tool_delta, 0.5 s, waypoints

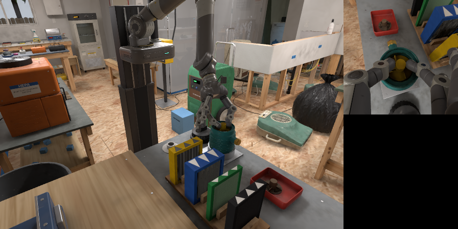R 186 389 688, 17 68 -71, -96 -5 -28, 20, tips 0 -23 175, 30 97 176, 0 20 177, -30 94 176. Camera 536, -2 45 89, 100 4 0

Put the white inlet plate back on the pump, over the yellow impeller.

R507500493500500500508t500496500i500517490m500505501r500520489
